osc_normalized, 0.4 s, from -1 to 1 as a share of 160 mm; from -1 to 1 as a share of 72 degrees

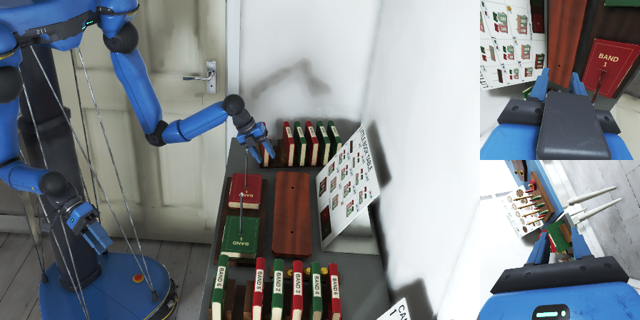R 430 -227 219, 82 0 -58, -58 0 -82, 42. L 534 417 218, 46 24 -85, -77 -37 -52, 43. Base. Camera 1325 -826 1209, -48 67 -57, 80 60 2

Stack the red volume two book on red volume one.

[0.000, 0.000, 0.000, 0.000, 0.000, 0.000, 0.10, 0.037, 0.466, -0.100, -0.098, 0.194, -0.012, 0.09, 0.000, 0.000, 0.000]
